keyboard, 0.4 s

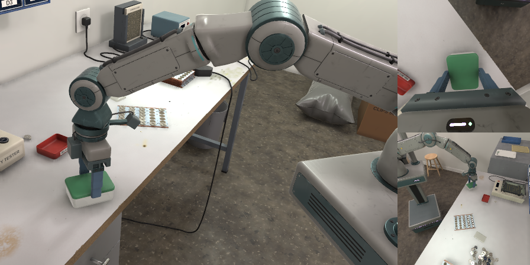R -157 574 704, -1 100 0, 51 1 -86, 70. Camera 1356, 7 51 86, 99 -14 0

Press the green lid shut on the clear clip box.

> d1 r8 x8
